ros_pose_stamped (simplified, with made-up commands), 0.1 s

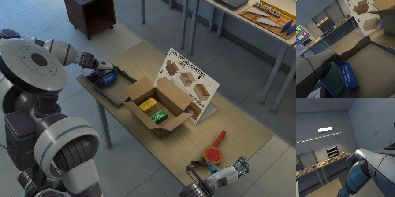R 533 -570 360, 70 45 -55, 67 -68 30, 119, tips 21 -14 152, 30 130 154, 6 130 155. L 602 433 56, 0 1 -100, -100 -2 0, 93, tips 21 -2 153, 30 -115 154, 6 -116 154. Base. Camera -102 -838 1483, 42 51 -75, 76 -65 -1
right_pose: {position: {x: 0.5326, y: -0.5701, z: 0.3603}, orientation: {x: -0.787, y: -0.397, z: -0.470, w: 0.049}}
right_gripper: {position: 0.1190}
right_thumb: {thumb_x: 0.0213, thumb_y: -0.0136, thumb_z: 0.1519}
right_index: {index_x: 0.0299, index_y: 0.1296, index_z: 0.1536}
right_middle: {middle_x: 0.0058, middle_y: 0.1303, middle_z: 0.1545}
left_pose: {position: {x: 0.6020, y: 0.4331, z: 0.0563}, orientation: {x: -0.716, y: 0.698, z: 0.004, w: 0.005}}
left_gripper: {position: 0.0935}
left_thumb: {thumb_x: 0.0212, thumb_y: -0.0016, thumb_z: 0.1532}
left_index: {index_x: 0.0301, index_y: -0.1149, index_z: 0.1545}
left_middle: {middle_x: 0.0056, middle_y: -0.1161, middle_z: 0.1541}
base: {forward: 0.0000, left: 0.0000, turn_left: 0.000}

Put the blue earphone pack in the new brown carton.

right_pose: {position: {x: 0.5320, y: -0.5705, z: 0.3600}, orientation: {x: -0.787, y: -0.397, z: -0.470, w: 0.050}}
right_thumb: {thumb_x: 0.0212, thumb_y: -0.0135, thumb_z: 0.1519}
left_pose: {position: {x: 0.6117, y: 0.4203, z: 0.1023}, orientation: {x: -0.716, y: 0.699, z: 0.005, w: 0.004}}
left_gripper: {position: 0.0788}
left_thumb: {thumb_x: 0.0223, thumb_y: -0.0183, thumb_z: 0.1539}
left_index: {index_x: 0.0299, index_y: -0.1037, index_z: 0.1552}
left_middle: {middle_x: 0.0056, middle_y: -0.1119, middle_z: 0.1549}
base: {forward: 0.0000, left: -0.0001, turn_left: 0.000}
